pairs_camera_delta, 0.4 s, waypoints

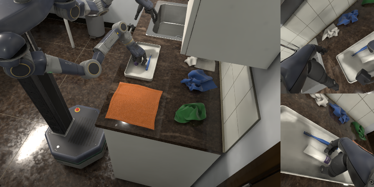R -12 -202 1218, -4 62 78, 91 35 -23, 42, tips 15 18 125, 23 75 126, 6 76 125, -10 40 66, -21 39 60. L 31 -447 1177, -4 62 78, -97 -20 11, 96, tips 15 12 123, 23 -106 124, 6 -106 125, -10 -40 66, -21 -39 60. Base. Camera 1761, 3 -62 -79

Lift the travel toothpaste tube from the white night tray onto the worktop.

R: position x=+0 y=+1 z=+1 grip=-11 thumb thumb_x=+0 thumb_y=+5 thumb_z=+0 index index_x=+0 index_y=-6 index_z=+0 middle middle_x=+0 middle_y=-5 middle_z=+0 ring ring_x=+0 ring_y=+0 ring_z=+0 little little_x=+0 little_y=+0 little_z=+0 | L: position x=+0 y=+0 z=+0 rotation rx=+0.0 ry=+0.1 rz=+0.0 thumb thumb_x=+0 thumb_y=+0 thumb_z=+0 index index_x=+0 index_y=+0 index_z=+0 middle middle_x=+0 middle_y=+0 middle_z=+0 ring ring_x=+0 ring_y=+0 ring_z=+0 little little_x=+0 little_y=+0 little_z=+0 | base forward=+0 left=+0 turn_left=+0.0
